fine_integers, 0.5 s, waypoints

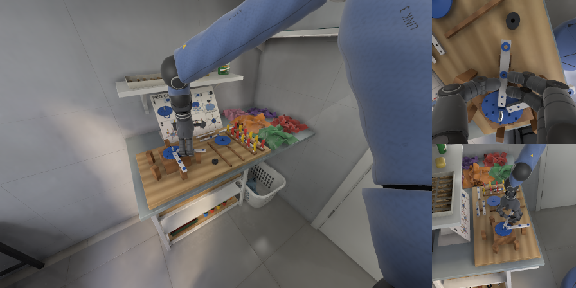R 694 14 98, 9 -2 -100, -99 14 -9, 9, tips 0 -17 159, 15 14 160, -15 14 160. Base. Head -10 35. Camera 142 -18 515, 81 -14 -58, -17 -99 0
69427,1413,9750,-20158,23292,-1112,890,0,-1700,15865,1517,1448,15994,-1517,1432,15960,0,0,0,-1714,6100

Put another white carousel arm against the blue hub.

69463,1442,9772,-20166,23295,-1108,1699,0,-2219,15907,1517,1947,16004,-1517,1924,15996,-5,22,2,-1689,6110
